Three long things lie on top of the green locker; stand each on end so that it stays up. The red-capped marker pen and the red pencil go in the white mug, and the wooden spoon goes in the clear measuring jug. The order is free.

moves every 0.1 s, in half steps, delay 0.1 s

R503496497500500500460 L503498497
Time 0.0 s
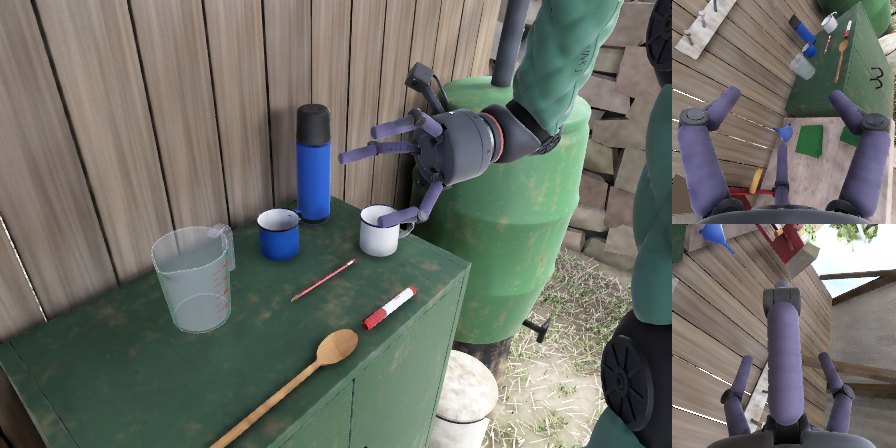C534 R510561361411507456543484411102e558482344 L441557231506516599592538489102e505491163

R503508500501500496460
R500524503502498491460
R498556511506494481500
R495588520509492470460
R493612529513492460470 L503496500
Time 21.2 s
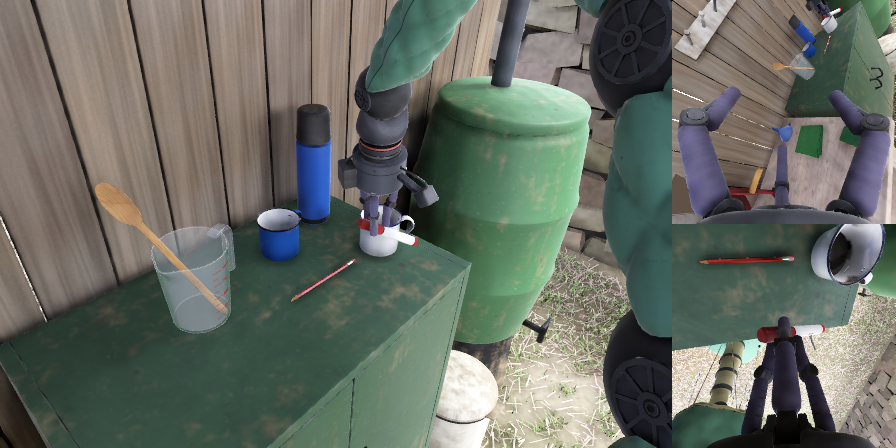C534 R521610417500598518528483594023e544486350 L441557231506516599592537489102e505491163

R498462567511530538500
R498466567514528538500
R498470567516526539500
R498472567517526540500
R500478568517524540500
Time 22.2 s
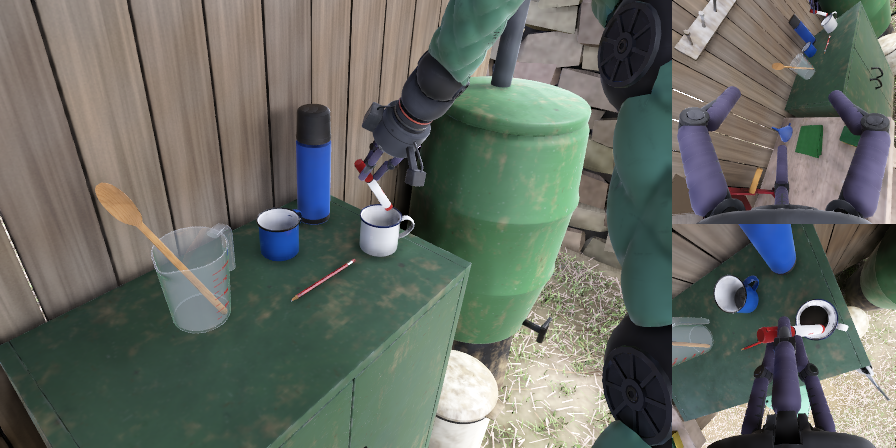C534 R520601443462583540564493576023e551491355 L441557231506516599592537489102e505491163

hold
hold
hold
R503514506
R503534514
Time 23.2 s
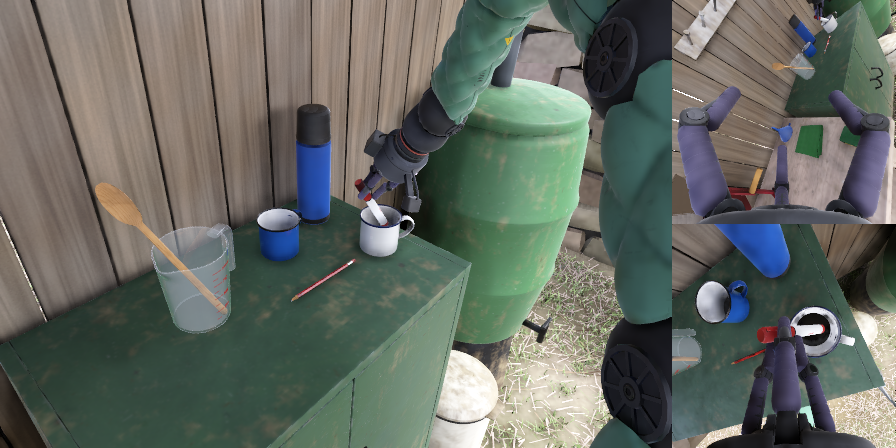C534 R521618447461582542565493575023e551504363 L441557231506516599592537489102e505491163

R507546498
R504522498
hold
hold
hold
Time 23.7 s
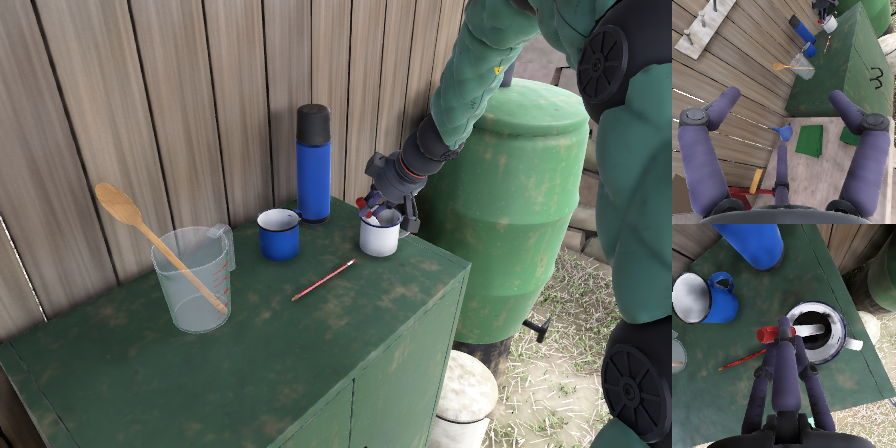C534 R521625447461582542565493575023e551508365 L441557231506516599592537489102e505491163

R503496497500500500524
hold
hold
hold
hold
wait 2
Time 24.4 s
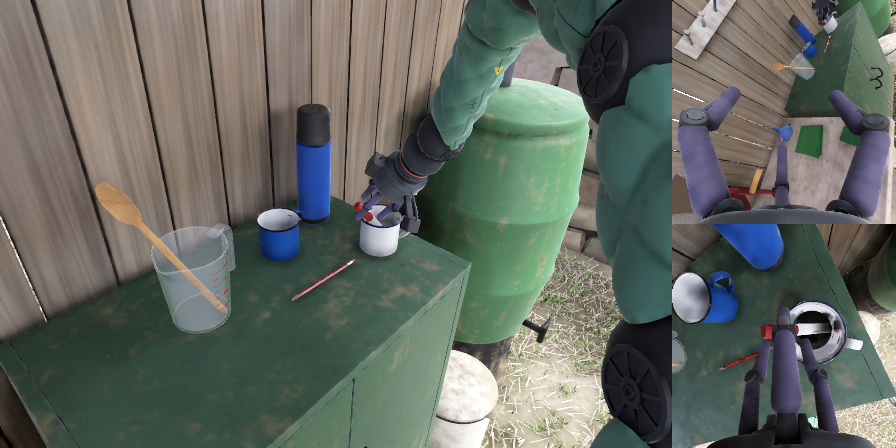C534 R521625447461582542565493575047e551508365 L441557231506516599592537489102e505491163

hold
R505484488500500500481
R506470476499498499500
R497462456494490497500
R482462440490482496500
R468474435486472492500
R461486436481468488500
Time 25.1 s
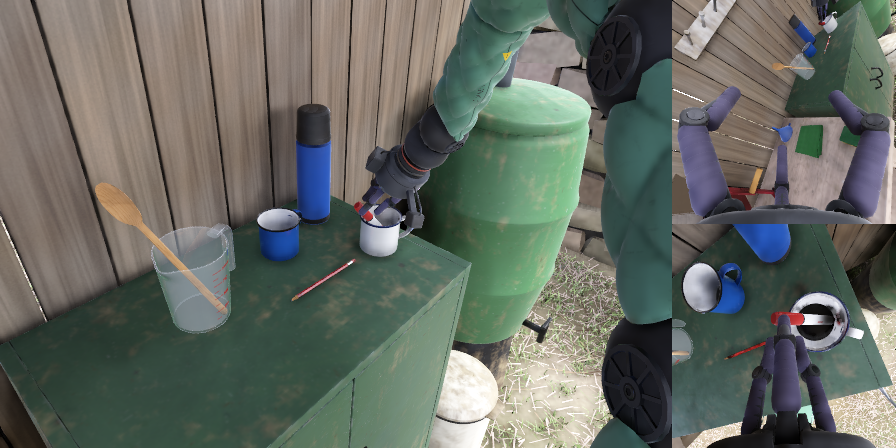C534 R520619440460584537561494579028e551501361 L441557231506516599592537489102e505491163

R458496442478464482500
R458502448479464478500
R461506451482464472500
R464508453485466469500
R464508456487466467500
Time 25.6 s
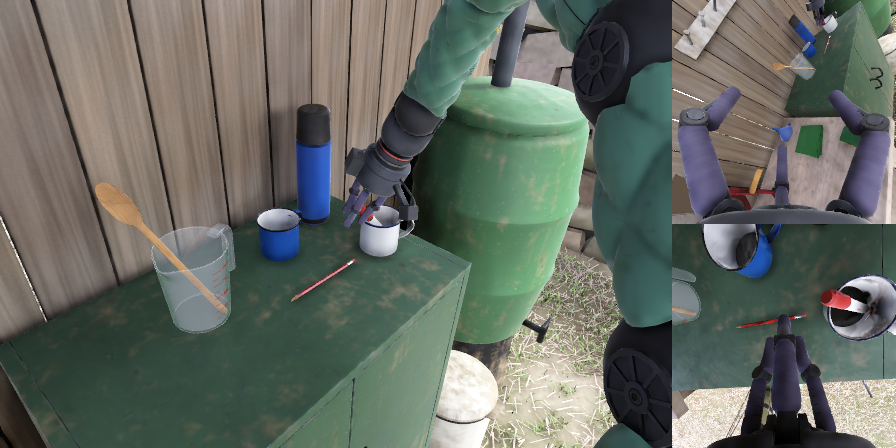C534 R511620429466593515538499592028e545499361 L441557231506516599592537489102e505491163

R466508460492468465500
R466510463493470463500
R467512464497470462500
R469514469501472460500
R469514469504472460500
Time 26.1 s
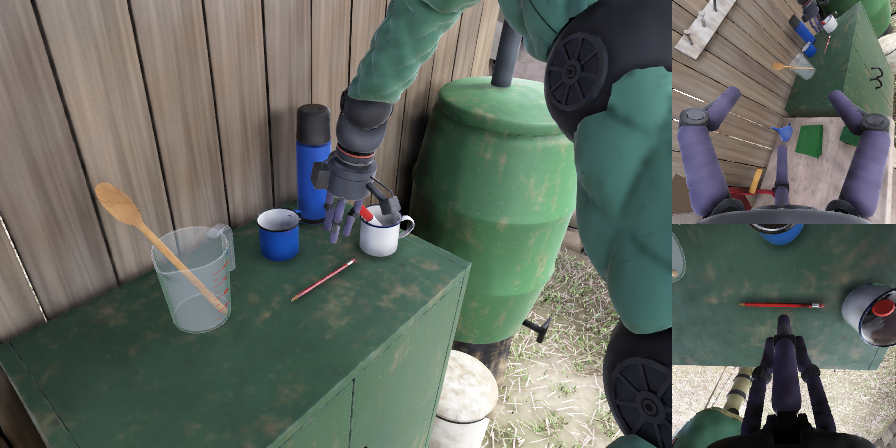C534 R503623421489599504516498599028e536502361 L441557231506516599592537489102e505491163

R469514471508474461500
R471514473511474461500
R472516474516474463500
R472516477517474464500
R472520480520474464500
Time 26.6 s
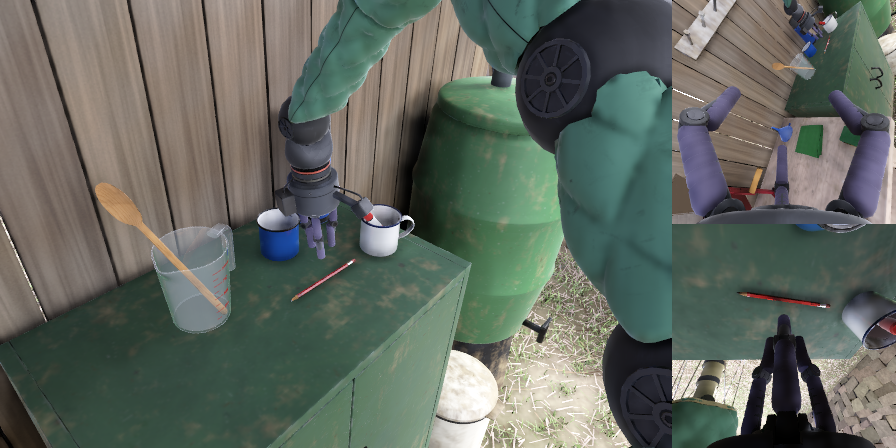C534 R496626416515598511496490599028e525505360 L441557231506516599592537489102e505491163

R474520481521474465500
R477524487524474468500
R483528489527476471500
R490524496523480478500
R497518500518486484500
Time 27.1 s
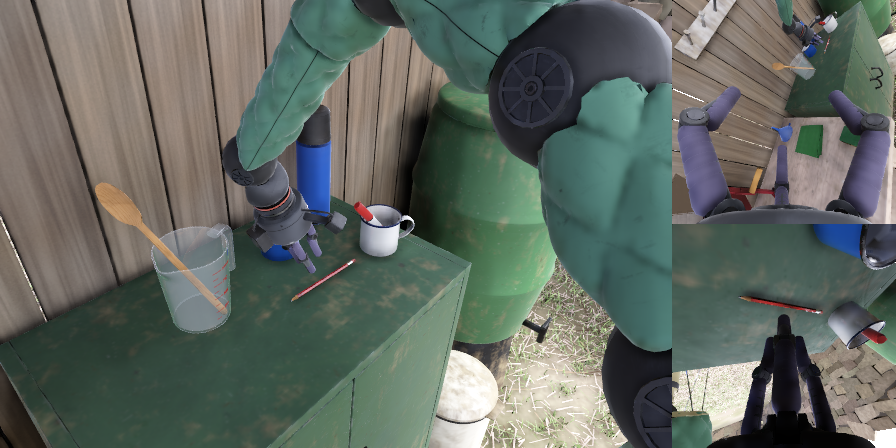C534 R491632413534589530475478594028e514512358 L441557231506516599592537489102e505491163

R501508501511492491500
hold
hold
hold
R501496499
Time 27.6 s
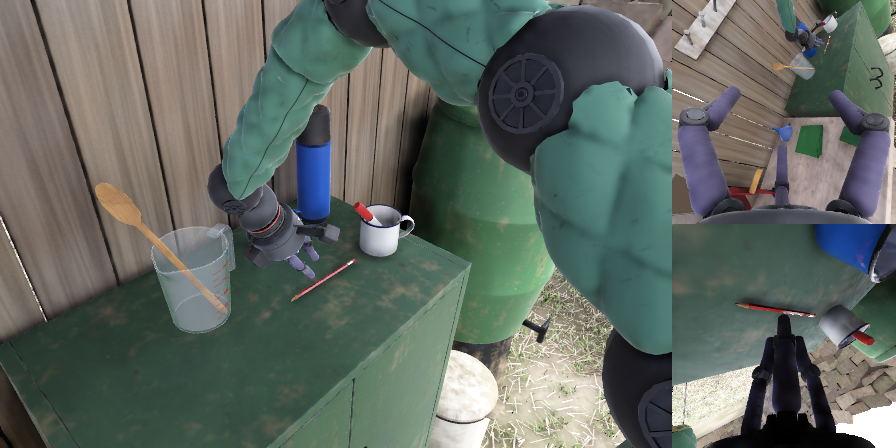C534 R491634413538585537469473591028e512514357 L441557231506516599592537489102e505491163

hold
R501508499500498500500
R500526497
R501546496500496500500
R501560499
R507558501
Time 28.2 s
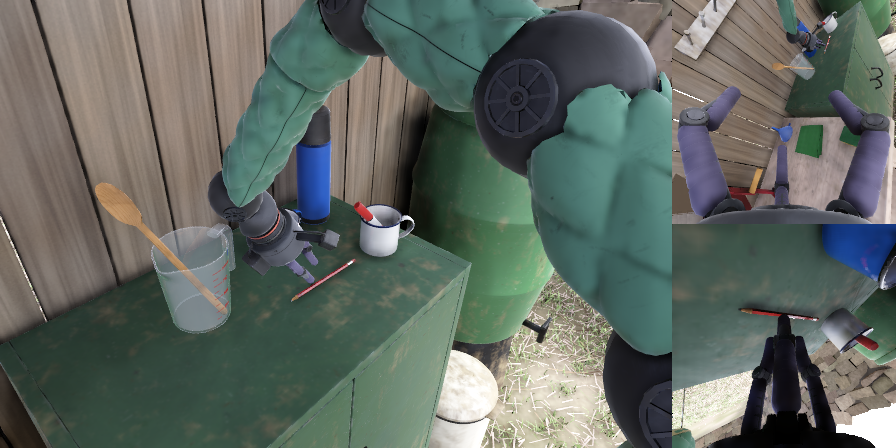C534 R490640413537585538467474591028e511519359 L441557231506516599592537489102e505491163

R510544504
R509526505
hold
hold
hold
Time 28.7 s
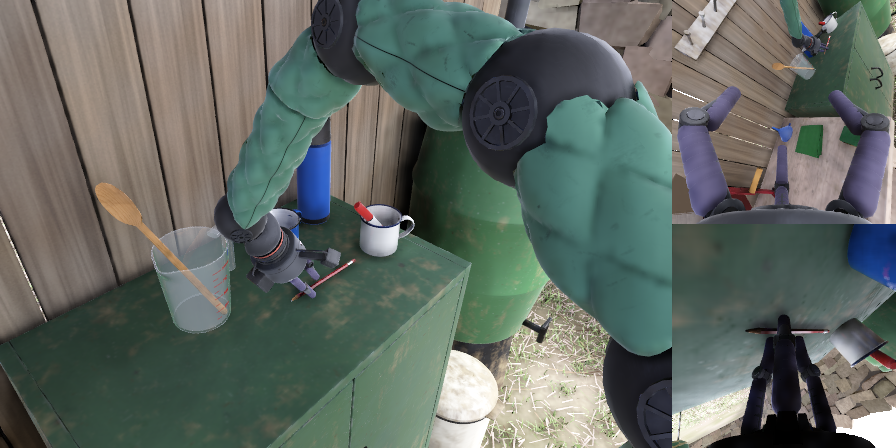C534 R491646414537585538467474591028e510524360 L441557230506516599592537489102e505491163

hold
R504506501500500500490
R504508501500500500490
R504508501500500500490
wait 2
R506506500501500499477
